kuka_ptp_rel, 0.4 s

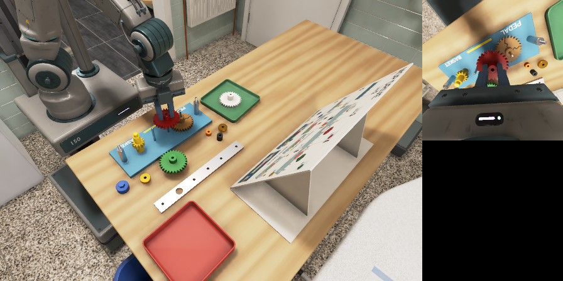R joints -55 12 -43 115 11 56 34, 449 124 90, 0 1 -100, 45 89 1, 19. Torso joints 421. Base. Camera 885 -177 617, -41 47 -78, 74 68 1

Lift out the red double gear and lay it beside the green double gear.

PTP_REL {A1 3.22, A2 3.78, A3 0.70, A4 -8.76, A5 2.07, A6 5.96, A7 -2.11}
GRIP(0.0)
